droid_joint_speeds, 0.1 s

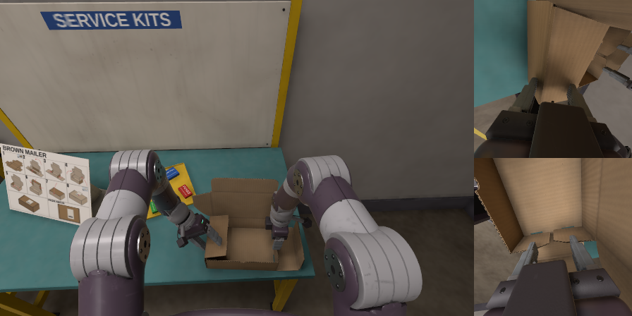R joints -8 35 47 79 1 20 -82, 432 -132 87, -1 0 -100, 100 -1 -1, 65. L joints 6 51 27 88 52 43 -57, 399 104 96, -19 -56 -81, 0 -82 57, 62. Torso joints 791. Base. Camera 23 4 891, 72 1 -70, 2 -100 0

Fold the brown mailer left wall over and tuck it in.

[-0.01, 0.00, 0.00, 0.00, -0.01, 0.00, 0.01, 0.30, -0.33, 0.09, -0.22, 0.03, -0.76, -0.34, 1.01, 0.41, 0.000, 0.000, 0.000, 0.00]
